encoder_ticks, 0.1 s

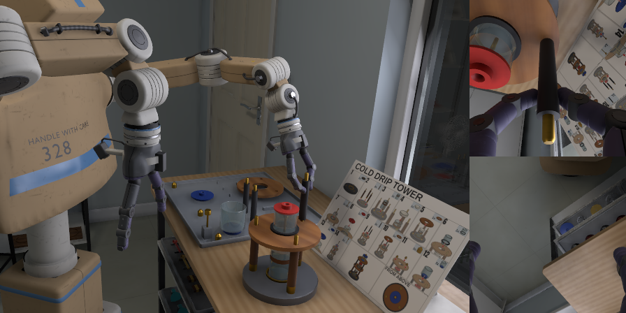R joints 125 22 -102 104 -84 31 80, 366 -184 319, 0 0 -100, 0 100 0, 126, tips 0 -74 146, 0 74 147. L joints 103 24 -102 57 -66 10 10, 604 247 254, 38 -19 -91, 44 90 0, 12, tips 0 15 144, 0 -14 145. Torso joints 572. Base. Camera 694 -810 687, -25 91 -33, 96 27 5
3473,2303,886,3233,1093,2404,2959,126,0,-74,146,0,74,147,3224,2321,891,2692,1298,2162,2164,12,0,15,144,0,-14,145,572,0,0,2048

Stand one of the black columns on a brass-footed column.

3473,2303,886,3233,1093,2404,2959,126,0,-74,146,0,74,147,3217,2326,893,2701,1303,2154,2167,0,0,-9,131,0,21,124,572,0,0,2048
